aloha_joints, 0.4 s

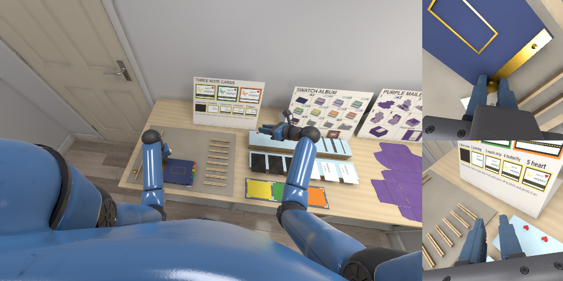R joints 11 17 92 49 -83 126, 630 -151 197, 46 67 -58, 78 -62 -10, 22. L joints 20 0 106 0 -106 -164, 412 338 61, 0 0 -100, -60 80 0, 19. Torso joints 730. Base. Head 11 57. Camera 98 14 843, 53 11 -84, 20 -98 0
[0.354, 0.006, 1.846, 0.002, -1.854, -2.856, 0.20, 0.189, 0.298, 1.602, 0.852, -1.446, 2.198, 0.24, 0.730, 0.000, 0.000, 0.000, 0.199, 0.999]

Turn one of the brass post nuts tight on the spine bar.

[0.354, 0.006, 1.845, 0.001, -1.854, -2.864, 0.36, 0.189, 0.299, 1.602, 0.852, -1.446, 2.198, 0.24, 0.730, 0.000, 0.000, 0.000, 0.198, 0.999]
